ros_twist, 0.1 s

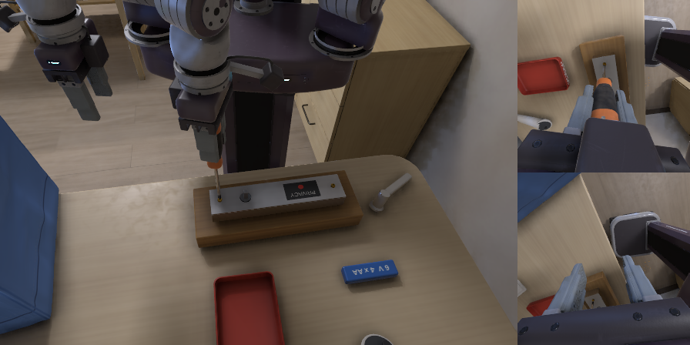R 277 -238 247, -1 0 -100, -100 -3 1, 52. L 345 -26 234, 1 0 -100, -99 11 -1, 30. Base. Camera 694 69 621, -62 -4 -79, -9 100 2

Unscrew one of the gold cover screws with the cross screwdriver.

right_twist: {linear: {x: 0.000, y: 0.000, z: 0.000}, angular: {x: 0.00, y: 0.00, z: 0.00}}
right_gripper: {position: 0.052}
left_twist: {linear: {x: -0.004, y: -0.004, z: 0.000}, angular: {x: 0.01, y: 0.01, z: -2.22}}
left_gripper: {position: 0.021}
cmd_vel: {linear: {x: 0.000, y: 0.000}, angular: {z: 0.00}}
